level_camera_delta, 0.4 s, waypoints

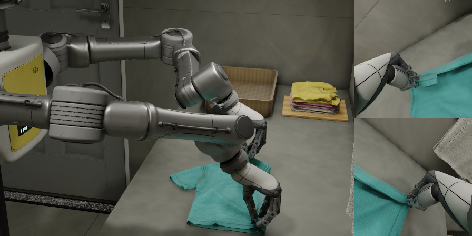R 193 686 1052, 0 100 0, 98 0 -21, 0, tips 17 40 135, 25 53 135, 6 53 135, -11 52 131. L 198 643 1301, 1 100 0, -100 1 -2, 0, tips 17 -42 135, 26 -55 136, 6 -55 136, -11 -51 131. Base. Camera 726, 0 38 92, 100 0 0

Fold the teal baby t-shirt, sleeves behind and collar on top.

R496504501500500500500t505536483i495481491m499493496r500500500 L480520504500493501500t505464483i493521491m499510495r500500500 B500500500
